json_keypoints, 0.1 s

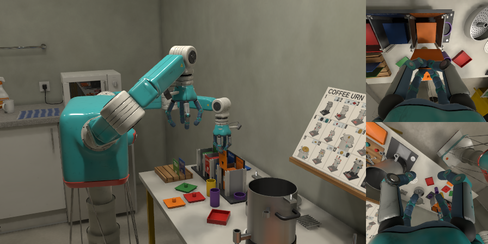R 313 -392 478, 0 0 -100, 0 100 0, 60, tips 0 -37 123, 36 0 123, 0 36 123, -36 0 123. L 567 63 216, 0 -6 -100, 81 -58 4, 1, tips 0 7 122, 7 0 122, 0 -7 123, -7 0 122. Base. Camera 105 -1593 784, 16 96 -24, 98 -17 -2
{"right": {"points": [312.3, -391.9, 597.8, 312.6, -431.7, 477.8, 312.6, -351.9, 477.8], "thumb": [0.0, -37.0, 123.3], "index": [36.2, 0.0, 123.0], "middle": [0.0, 36.2, 123.0], "ring": [-36.2, 0.0, 123.0]}, "left": {"points": [566.4, 70.5, 335.6, 575.4, 56.7, 216.3, 558.6, 68.8, 215.4], "thumb": [0.0, 6.8, 121.9], "index": [7.3, 0.0, 122.2], "middle": [0.0, -7.4, 122.7], "ring": [-7.3, 0.0, 122.3]}, "base": [0.0, 0.0, 0.000]}

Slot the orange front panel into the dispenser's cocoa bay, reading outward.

{"right": {"points": [312.3, -392.0, 597.7, 312.6, -431.7, 477.7, 312.6, -352.1, 477.8], "thumb": [0.0, -36.7, 123.6], "index": [36.5, 0.0, 123.1], "middle": [0.0, 36.5, 123.1], "ring": [-36.5, 0.0, 123.1]}, "left": {"points": [565.7, 72.6, 330.3, 574.4, 59.0, 211.0, 558.2, 70.7, 210.1], "thumb": [0.0, -16.7, 103.4], "index": [-25.9, 0.0, 90.8], "middle": [0.0, 28.0, 90.0], "ring": [26.7, 0.0, 89.3]}, "base": [0.2, 0.0, 0.000]}
